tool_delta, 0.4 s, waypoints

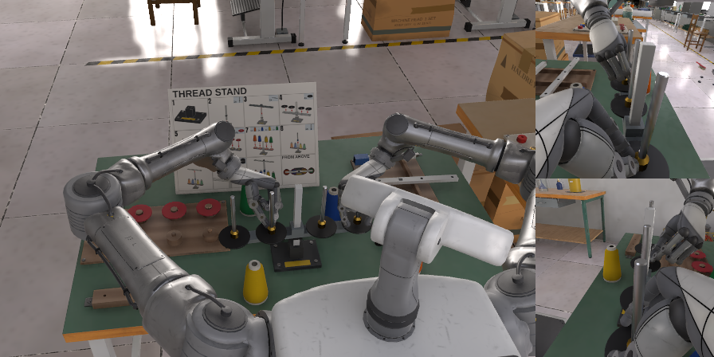R 208 907 933, 3 85 -53, -100 0 -5, 19, tips 15 27 134, 16 76 136, 6 47 84, -11 44 71. L -3 908 934, 21 79 -57, -94 0 -35, 0, tips 17 -42 134, 18 -55 135, 7 -47 78, -11 -44 69. Base. Camera 1028, -1 64 77, 100 1 0

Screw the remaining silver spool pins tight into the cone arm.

R501500497501500498498t500501500i500500500m500500501r500500500 L502499502500500500500t501493498i500505499m500500498r500500499 B500500500
